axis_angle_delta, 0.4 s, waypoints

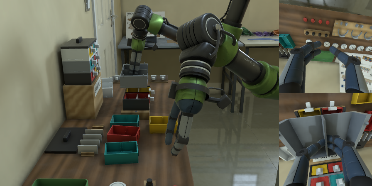R 543 -251 182, 18 11 -98, -2 99 10, 0, tips 0 -7 144, 12 8 146, -12 8 146. L 410 425 216, 25 0 -97, -2 100 -1, 21, tips 0 19 145, 12 -19 147, -12 -19 147. Base. Camera 449 987 542, 6 -94 -35, -100 -5 -3

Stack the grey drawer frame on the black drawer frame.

right position: 0.0 -0.1 -1.2; thumb: 0.0 2.7 -1.7; index: 0.0 -2.6 -1.5; middle: 0.0 -2.6 -1.5
left position: 0.0 0.0 0.0; thumb: 0.0 0.0 0.0; index: 0.0 0.0 0.0; middle: 0.0 0.0 0.0
base: 0.0 0.0 0.0
